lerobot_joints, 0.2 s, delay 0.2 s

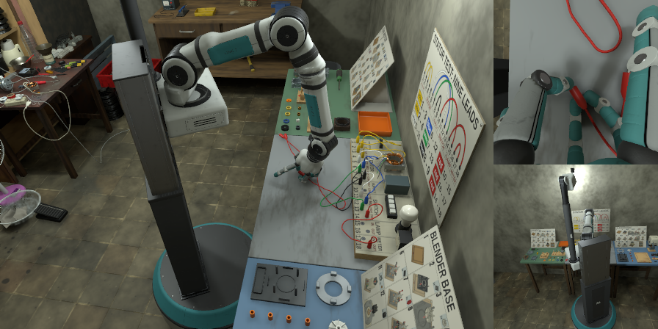R joints 28 63 105 35 37 15, 433 -99 20, -12 45 -88, 22 -86 -47, 22, tips 0 -18 145, 102 -34 138, 12 16 145, -12 15 145, -101 -33 138. Torso joints 840. Base. Camera -13 -1097 1017, 17 74 -66, 96 -28 -7
{"j1.pos": 27.8, "j2.pos": 63.4, "j3.pos": 104.6, "j4.pos": 34.6, "j5.pos": 37.0, "j6.pos": 15.1, "grip.pos": 14, "thumb_x.pos": 0.0, "thumb_y.pos": -17.8, "thumb_z.pos": 145.0, "index_x.pos": 102.2, "index_y.pos": -33.5, "index_z.pos": 138.2, "middle_x.pos": 11.8, "middle_y.pos": 15.9, "middle_z.pos": 145.1, "ring_x.pos": -11.7, "ring_y.pos": 15.5, "ring_z.pos": 145.3, "little_x.pos": -100.9, "little_y.pos": -33.0, "little_z.pos": 138.4, "t1.pos": 840.1, "forward.pos": 0.0, "left.pos": 0.0, "turn_left.pos": 0.0}

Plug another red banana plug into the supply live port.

{"j1.pos": 29.9, "j2.pos": 66.4, "j3.pos": 100.1, "j4.pos": 34.3, "j5.pos": 44.5, "j6.pos": 14.1, "grip.pos": 15, "thumb_x.pos": 0.0, "thumb_y.pos": -19.8, "thumb_z.pos": 145.5, "index_x.pos": 109.0, "index_y.pos": -35.2, "index_z.pos": 132.9, "middle_x.pos": 12.5, "middle_y.pos": 16.6, "middle_z.pos": 146.0, "ring_x.pos": -12.1, "ring_y.pos": 16.5, "ring_z.pos": 145.0, "little_x.pos": -106.4, "little_y.pos": -34.5, "little_z.pos": 134.4, "t1.pos": 839.9, "forward.pos": 0.1, "left.pos": 0.1, "turn_left.pos": 0.0}
